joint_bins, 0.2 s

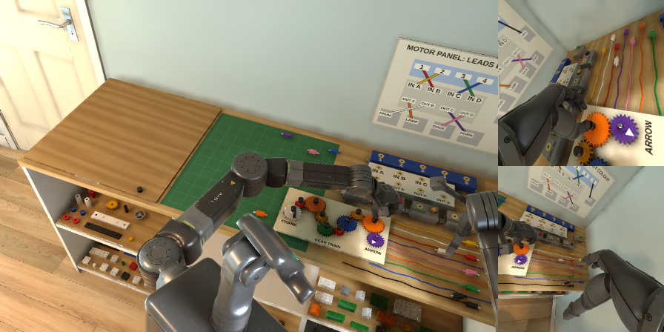R joints 122 41 -72 88 -101 97 -136, 565 -217 324, 0 0 -100, 100 0 0, 96, tips 15 -12 123, 21 106 124, 4 106 125, -13 107 122, -28 104 102. L joints 103 13 -96 61 74 -49 32, 707 -1 66, 9 -4 -100, -90 42 -10, 21, tips 15 -29 124, 24 -65 125, 6 -65 125, -10 -40 64, -22 -40 57. Torso joints 180. Base. Camera -156 -222 1058, 51 47 -72, 71 -71 4

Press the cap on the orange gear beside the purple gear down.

128 128 128 128 128 128 128 255 128 128 128 128 128 128 128 128 128 128 128 128 128 128 128 126 128 128 128 127 129 128 55 128 128 128 128 128 128 128 128 128 128 128 128 128 128 128 128 128 128 128
